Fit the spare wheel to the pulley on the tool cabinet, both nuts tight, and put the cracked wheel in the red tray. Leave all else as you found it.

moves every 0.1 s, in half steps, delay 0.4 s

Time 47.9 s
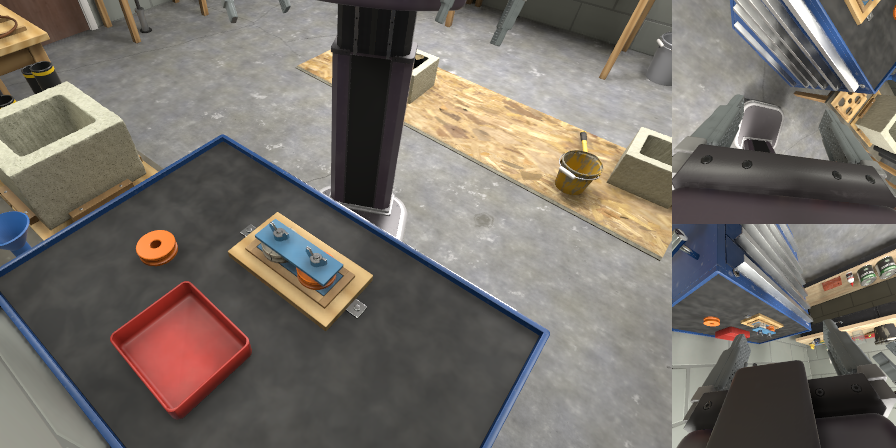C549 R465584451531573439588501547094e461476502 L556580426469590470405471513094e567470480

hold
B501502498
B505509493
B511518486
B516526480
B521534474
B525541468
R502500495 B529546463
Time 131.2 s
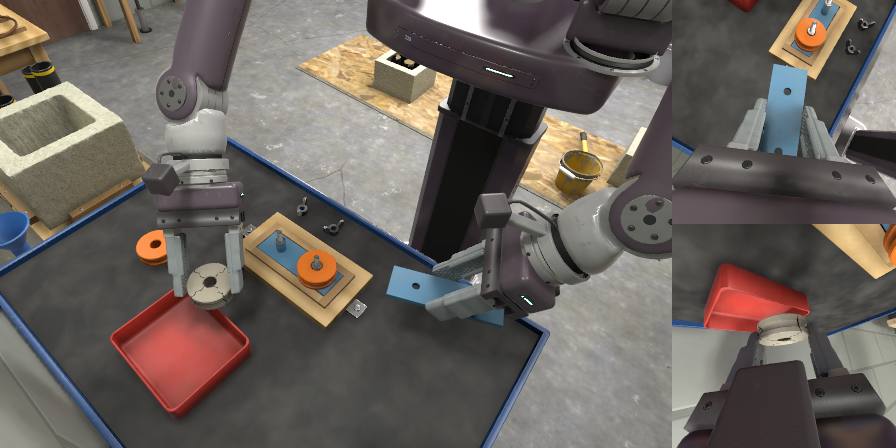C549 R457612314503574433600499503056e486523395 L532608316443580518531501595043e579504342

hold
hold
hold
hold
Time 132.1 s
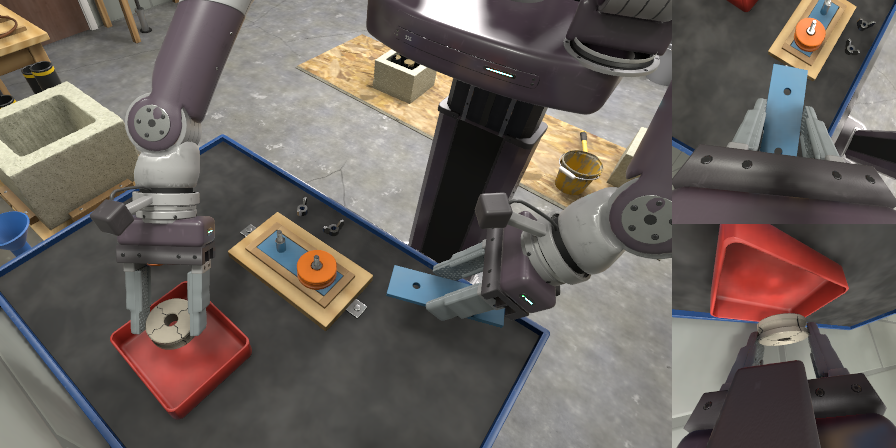C549 R451613305498574433600500496056e484530391 L532608316443580518531501595043e579504342

hold
R501512503
R499528502
R498540499
R497546501
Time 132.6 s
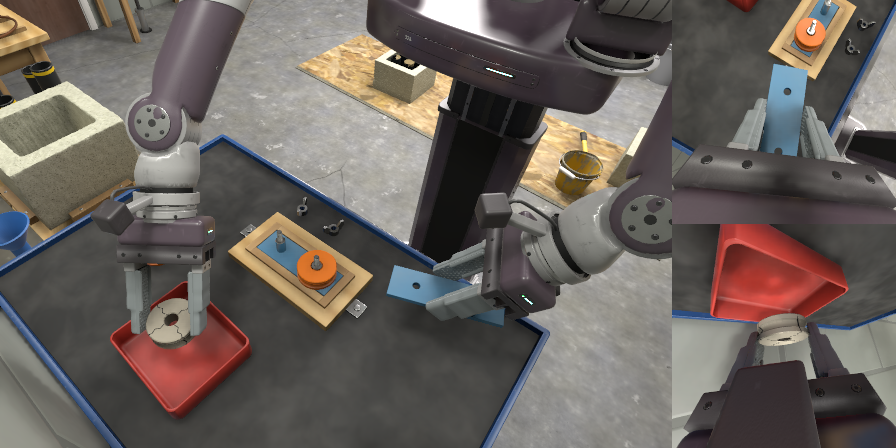C549 R451613305498574433600500496056e484530391 L532608316443580518531501595043e579504342

R497540501
R499530502
R501522503
R502516505
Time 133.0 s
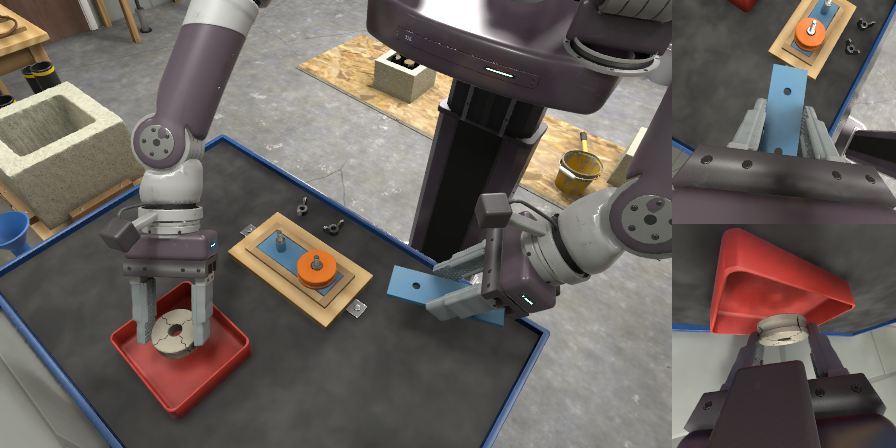C549 R451622305498574433600500496056e484538391 L532608316443580518531501595043e579504342

R500506504
hold
hold
hold
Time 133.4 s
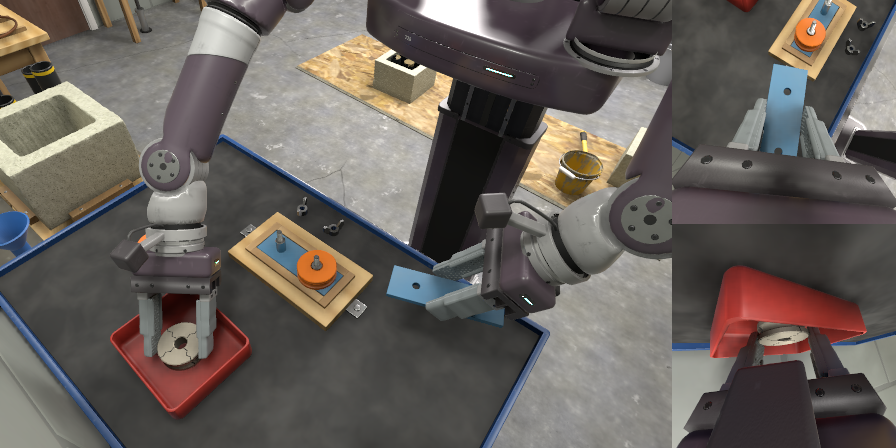C549 R450628304498574433600500496056e483544390 L532608316443580518531501595043e579504342

R503500503500500500510
hold
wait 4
R501486503
R500470504
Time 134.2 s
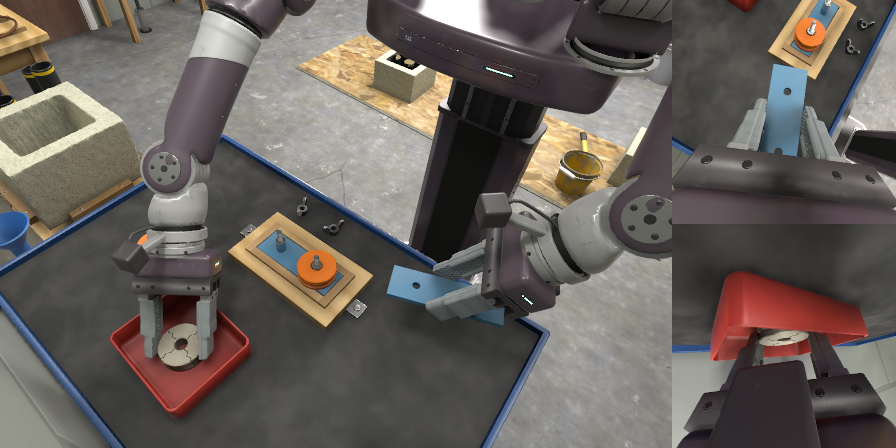C549 R450628305498574433600500496061e483545390 L532608316443580518531501595043e579504342

R502452505
R500434504
R497434516502502501500
R490448537502506501500
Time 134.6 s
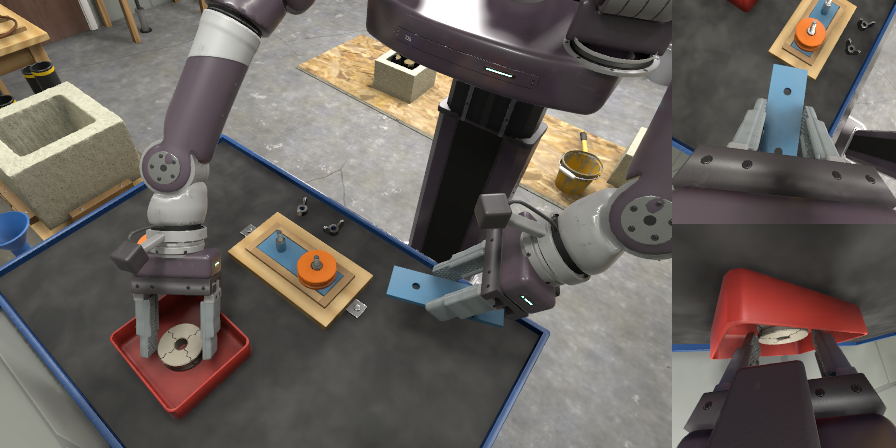C549 R450626305498574433600500496066e484542390 L531608316443580518531501595043e579504342

R481468562502508501503
R473490584503512499500
R466502599503514499504
R465506605503514499500
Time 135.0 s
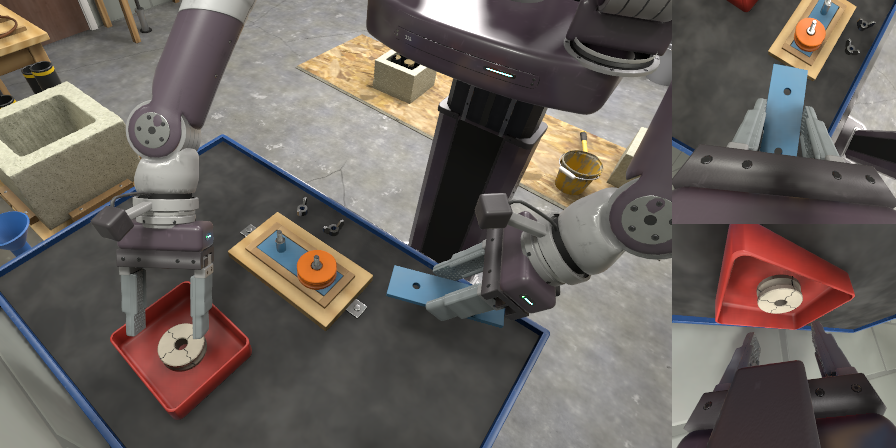C549 R449613308496574433600500494066e484529393 L532608316443580518531501595043e579504342

R464506607503514499500
R465506605504514500500
R468508600504514500503
R471508592503514497500
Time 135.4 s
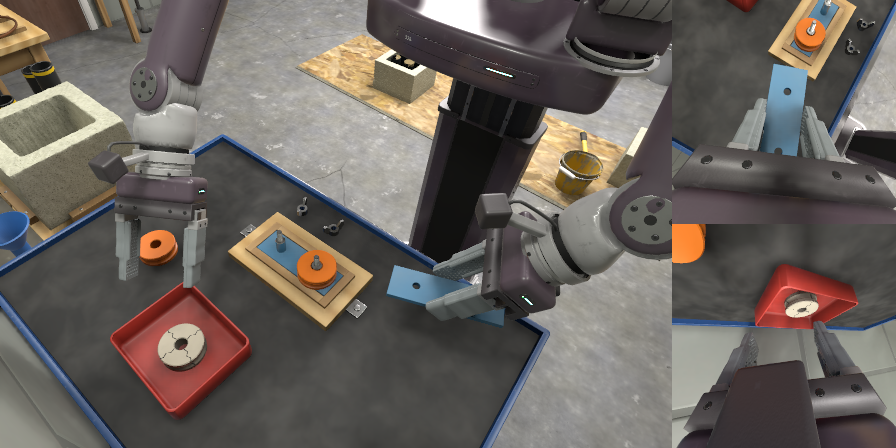C549 R442612327490575435599500484072e481520402 L531608316443580518531501595043e579504342

R476504577503512499500
R484504554503508499500
R490502533
R496500514502502501500
